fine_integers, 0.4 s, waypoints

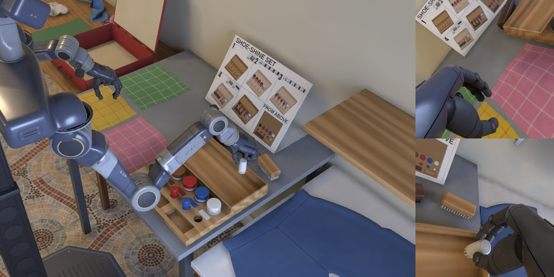R 601 -315 144, 1 0 -100, 94 -35 1, 19, tips 15 29 124, 23 61 125, 6 63 125, -10 43 56, -22 42 51. L 363 193 184, 0 -1 -100, -94 33 0, 35, tips 15 -22 125, 24 -71 125, 6 -72 126, -10 -40 66, -22 -39 60. Base. Camera -196 -1164 1290, 45 59 -67, 82 -58 4
60091,-31494,14371,25771,17857,188,1864,1507,2871,12444,2339,6131,12506,584,6340,12502,-995,4278,5571,-2200,4218,5107,36253,19296,18354,18159,-25550,71,3470,1491,-2181,12454,2407,-7111,12550,635,-7191,12559,-991,-4016,6607,-2161,-3909,5963,0,0,0

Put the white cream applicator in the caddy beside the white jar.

51730,-32938,14371,26265,17254,91,448,1418,4010,12148,2357,5963,12439,573,5602,12211,-962,4177,5632,-2092,4140,5200,36336,19282,18331,18077,-25630,68,3429,1504,-2165,12455,2405,-7116,12548,680,-7188,12553,-994,-4022,6598,-2119,-3918,5915,-1,-10,0
